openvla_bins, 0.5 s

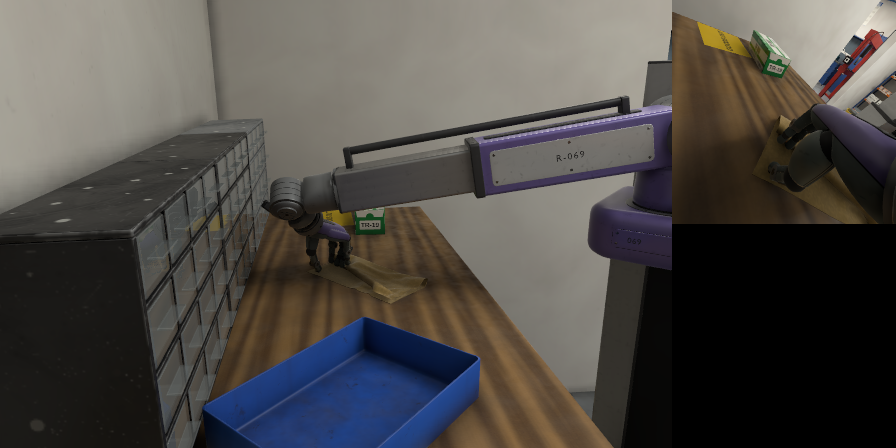R -22 87 1167, 0 88 47, 73 -33 61, 30, tips 15 25 122, 21 70 123, 4 71 123, -13 71 120, -28 72 108. Camera 423, -3 -96 -28

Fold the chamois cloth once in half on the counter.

130 129 130 126 128 128 144 128 116 127 128 137 128 128 136 128 128 137 128 128 136 126
